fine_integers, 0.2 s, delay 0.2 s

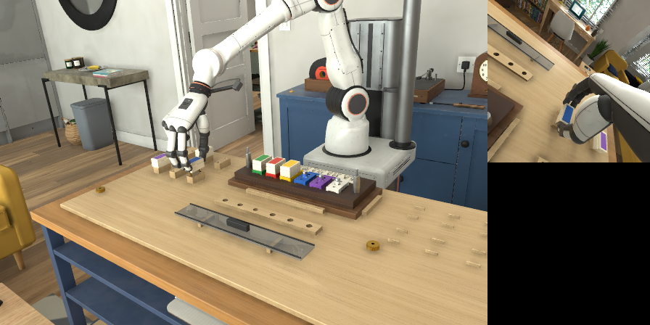R 587 -231 916, 0 0 -100, 100 1 0, 48, tips 21 31 176, 34 100 178, 9 101 177, -14 60 80, -31 60 73. Base. Camera 1372 619 1358, -71 -60 -37, -62 78 -7
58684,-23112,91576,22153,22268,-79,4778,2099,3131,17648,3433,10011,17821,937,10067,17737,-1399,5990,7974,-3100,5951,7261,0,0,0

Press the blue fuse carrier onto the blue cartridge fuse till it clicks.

57766,-19947,96824,22156,22280,-76,3282,2443,6314,16846,3226,8287,17426,860,8591,17267,-1413,6047,7913,-3052,5956,7253,-3,0,0
